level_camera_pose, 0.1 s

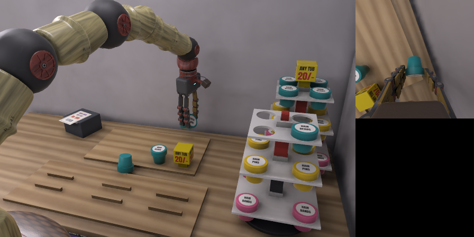R 28 517 1080, 2 100 7, 61 -7 79, 56. Base. Camera 618, -2 43 90, 100 4 0
R507629520502600507561493579056 B500500500

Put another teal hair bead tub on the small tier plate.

R506629517516599498558493581053
